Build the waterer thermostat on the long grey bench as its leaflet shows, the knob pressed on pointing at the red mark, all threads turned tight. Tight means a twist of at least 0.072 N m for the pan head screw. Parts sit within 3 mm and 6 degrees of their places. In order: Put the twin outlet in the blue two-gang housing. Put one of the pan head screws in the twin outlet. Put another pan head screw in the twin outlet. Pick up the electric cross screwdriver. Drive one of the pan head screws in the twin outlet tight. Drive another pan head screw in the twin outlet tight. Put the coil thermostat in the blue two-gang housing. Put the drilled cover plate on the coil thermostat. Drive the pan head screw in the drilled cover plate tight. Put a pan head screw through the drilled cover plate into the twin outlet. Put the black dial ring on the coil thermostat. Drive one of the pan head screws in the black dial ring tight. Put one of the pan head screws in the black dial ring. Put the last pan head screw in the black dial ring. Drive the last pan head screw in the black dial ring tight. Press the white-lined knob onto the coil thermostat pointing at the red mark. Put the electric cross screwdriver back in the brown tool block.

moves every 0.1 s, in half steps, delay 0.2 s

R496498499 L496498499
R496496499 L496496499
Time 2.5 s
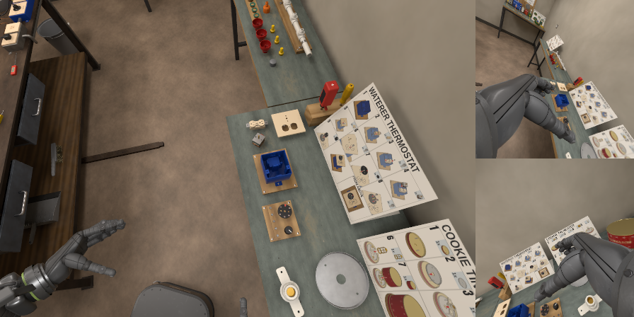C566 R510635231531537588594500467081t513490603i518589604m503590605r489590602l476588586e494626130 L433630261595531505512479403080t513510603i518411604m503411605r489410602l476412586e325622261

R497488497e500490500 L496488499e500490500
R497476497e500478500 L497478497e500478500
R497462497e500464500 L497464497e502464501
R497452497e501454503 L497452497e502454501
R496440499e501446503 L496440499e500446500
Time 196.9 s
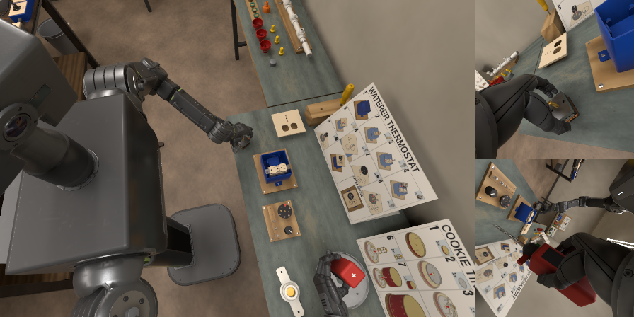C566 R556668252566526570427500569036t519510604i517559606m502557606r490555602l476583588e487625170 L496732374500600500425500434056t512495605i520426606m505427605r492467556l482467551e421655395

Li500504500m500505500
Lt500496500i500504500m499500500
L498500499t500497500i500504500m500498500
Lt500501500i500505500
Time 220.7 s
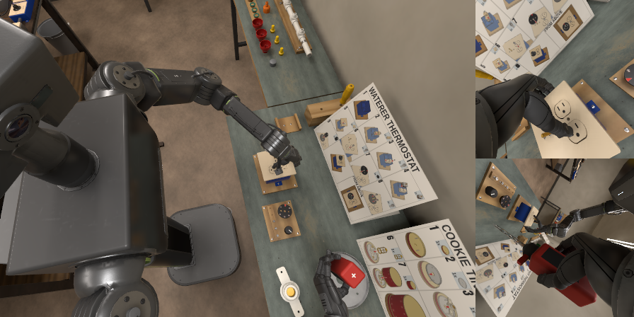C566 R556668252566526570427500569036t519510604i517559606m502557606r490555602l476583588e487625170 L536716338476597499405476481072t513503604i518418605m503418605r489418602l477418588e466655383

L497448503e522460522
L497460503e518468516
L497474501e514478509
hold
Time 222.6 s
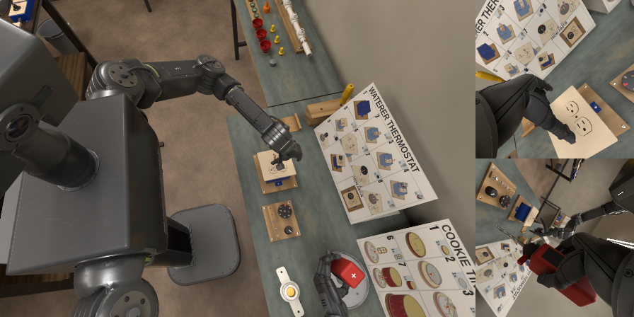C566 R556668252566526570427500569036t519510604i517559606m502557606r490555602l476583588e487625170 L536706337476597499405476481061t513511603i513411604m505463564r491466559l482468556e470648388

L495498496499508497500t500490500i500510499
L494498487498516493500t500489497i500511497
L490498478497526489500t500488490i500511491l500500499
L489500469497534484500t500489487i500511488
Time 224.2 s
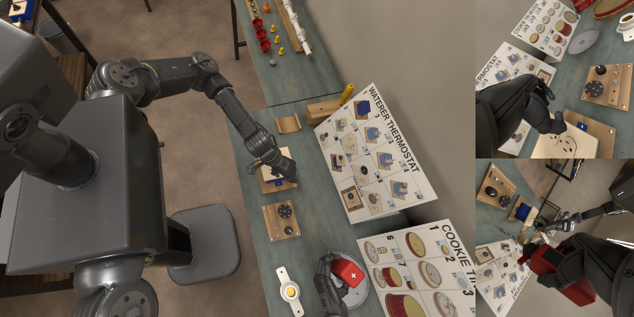C566 R556668252566526570427500569036t519510604i517559606m502557606r490555602l476583588e487625170 L531706320505600499412505547015t514481591i514444592m505463562r491466555l482467550e465648391

L486504464494544479500t500500499i501502499
L485518455499538485500t500497499i501504498m500500498r500500499l500500499
L481538435506526496500t500499500i500501500m501500500r500500501l501500500
L479558415513512504500i499499501m500500501
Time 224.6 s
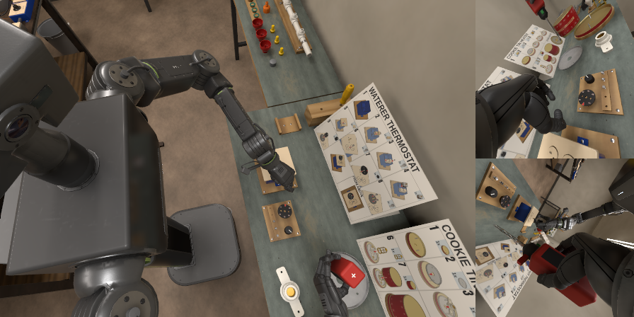C566 R556668252566526570427500569036t519510604i517559606m502557606r490555602l476583588e487625170 L530706314515599494427515566011t514478590i515445592m505463562r491466555l482467550e466647392

L478572405518504510500t500500501i499497501m500500501r500500501l500500501
L479578403522500511500
L477580407522498511500
L480572426518498508500
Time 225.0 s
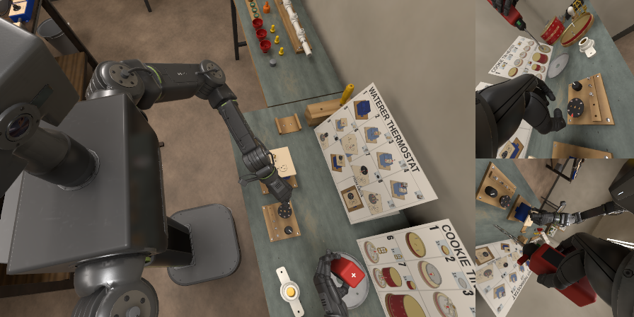C566 R556668252566526570427500569036t519510604i517559606m502557606r490555602l476583588e487625170 L528714302515599497435512575010t514477590i515445592m505464562r491466556l482467550e470652383

L486558453
L490542478
L496528494
L496516501
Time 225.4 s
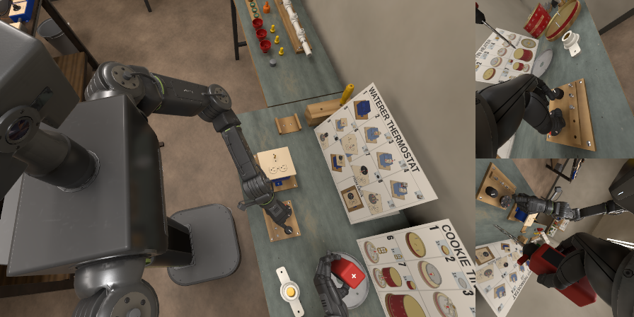C566 R556668252566526570427500569036t519510604i517559606m502557606r490555602l476583588e487625170 L525727290509599507434500575010t514476591i514444591m505463562r491466556l482467550e474660369

L497508501
hold
hold
hold
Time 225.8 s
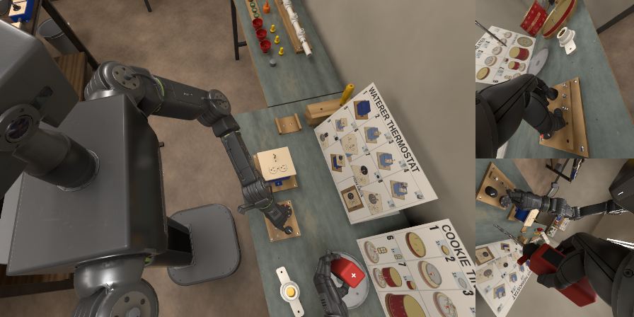C566 R556668252566526570427500569036t519510604i517559606m502557606r490555602l476583588e487625170 L524730289509599508434500575010t514476591i514444591m505463562r491466556l482467550e473662366

L497498501
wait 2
L497504501
L497510501
L497518501
L497524501
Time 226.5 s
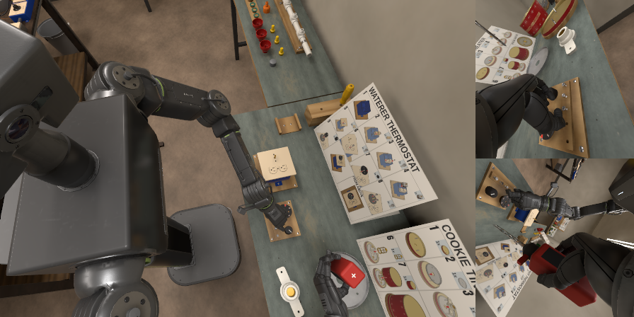C566 R556668252566526570427500569036t519510604i517559606m502557606r490555602l476583588e487625170 L524731289509599508434500575010t514476591i514444591m505463562r491466556l482467550e473662366

L497524501
L497520501
hold
hold
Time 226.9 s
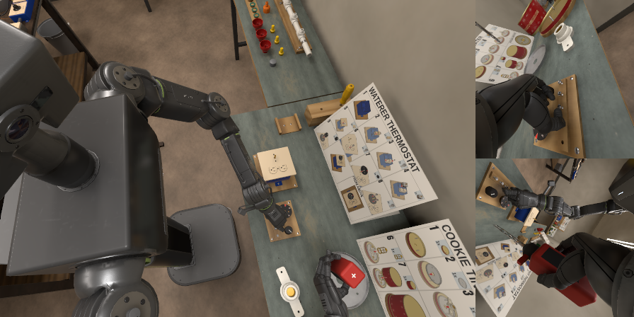C566 R556668252566526570427500569036t519510604i517559606m502557606r490555602l476583588e487625170 L525735289509599508434500575010t514476591i514444591m505463562r491466556l482467550e472663365

hold
L497500501
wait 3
Lt500495500i500505500
L497498501
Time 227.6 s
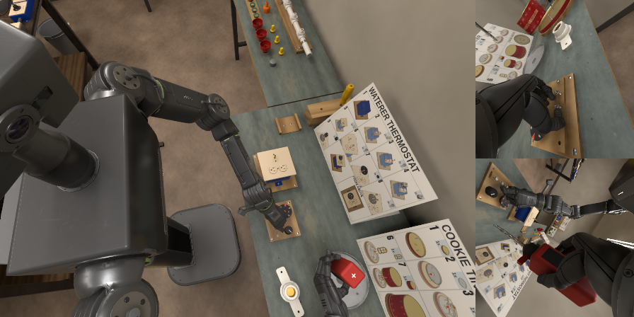C566 R556668252566526570427500569036t519510604i517559606m502557606r490555602l476583588e487625170 L525736289509599508434500575010t514476591i514444591m505463562r491466556l482467550e472664364

hold
Li500505500
Li500505500
Lt500499500
Lt500497500i500505500
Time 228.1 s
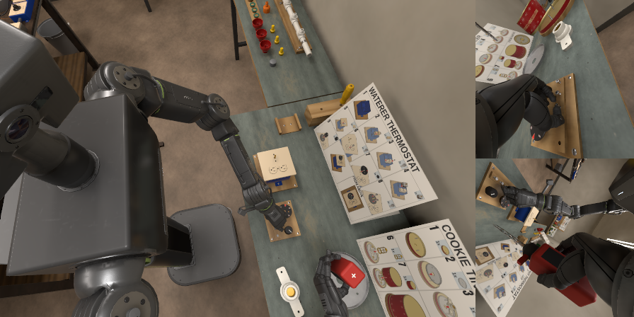C566 R556668252566526570427500569036t519510604i517559606m502557606r490555602l476583588e487625170 L525736289509599508434500575003t514472591i515449592m505464562r491466556l482467550e472664364

Lt500496500i500505500
Lt500500499i500501499
Lt501497497i501503497m500500499r500500498l501500499
Lt501496497i501504497m500500497l501500498
